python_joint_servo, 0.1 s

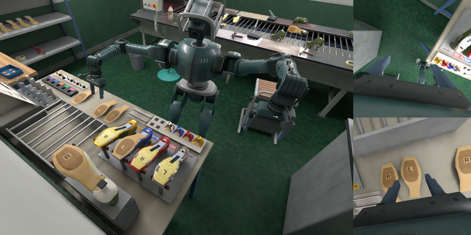R joints 116 94 -109 102 85 -82 19, 405 -529 927, 28 -5 -96, -19 -98 -1, 67. L joints 133 38 -128 52 121 -103 7, 534 393 1127, 0 0 -100, 0 -100 0, 110. Torso joints 319. Base. Camera 1029 218 1620, -65 -22 -72, -35 94 3
right.servo_j([2.028, 1.643, -1.897, 1.775, 1.478, -1.428, 0.328])
right.gripper.move(0.067)
left.servo_j([2.313, 0.668, -2.232, 0.910, 2.104, -1.803, 0.114])
left.gripper.move(0.110)
torso.move(0.319)
base.move(0.000, 0.000, 0.000)

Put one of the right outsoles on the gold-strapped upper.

right.servo_j([2.103, 1.738, -1.938, 1.703, 1.464, -1.464, 0.165])
left.servo_j([2.314, 0.664, -2.231, 0.904, 2.105, -1.807, 0.112])
torso.move(0.317)
